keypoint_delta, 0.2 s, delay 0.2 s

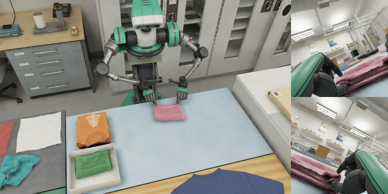R 63 1238 1147, 38 53 -76, 4 -83 -56, 10, tips 15 29 125, 15 65 125, 7 43 74, -10 40 66, -21 39 60. L 222 1240 1161, -26 54 -80, -4 82 57, 10, tips 15 -29 125, 16 -64 126, 6 -43 74, -10 -40 66, -21 -39 59. Base. Camera 2077, 0 71 70, 100 1 0

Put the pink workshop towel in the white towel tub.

R498492509500518516501505502t500494500i500506500m500500500r500500500l501500500 L499491509500516514502504500t500505500i499495500m500500500l499500500 B500500500
